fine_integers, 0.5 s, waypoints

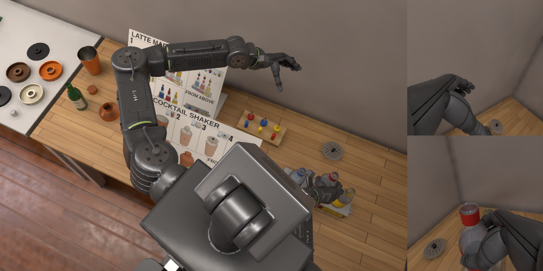R 489 -135 161, 69 25 -68, 34 -94 0, 48, tips 12 11 104, 17 70 105, 3 73 105, -11 71 102, -23 67 92. L 579 151 409, 1 -77 -64, -100 -1 0, 81, tips 13 10 103, 18 -89 104, 3 -90 105, -11 -90 102, -23 -88 86. Base. Camera -36 -21 1243, 32 27 -91, 64 -77 0
48903,-13506,16092,-27196,-4711,-11780,4766,1246,1121,10435,1734,7037,10535,336,7257,10535,-1120,7078,10231,-2300,6736,9167,57870,15131,40927,17037,-16981,8032,8060,1288,1028,10333,1787,-8938,10409,346,-8984,10550,-1089,-9019,10244,-2347,-8803,8563,0,0,0

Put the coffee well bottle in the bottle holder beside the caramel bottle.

48401,-13059,13428,-27301,-4716,-11722,3303,1430,4237,9549,1726,5273,10244,329,6206,10324,-983,6605,10139,-2298,6723,9168,57834,15167,40950,17035,-16979,8038,8060,1296,979,10335,1784,-8937,10409,349,-8987,10551,-1085,-9018,10245,-2398,-8774,8601,3,-7,-2
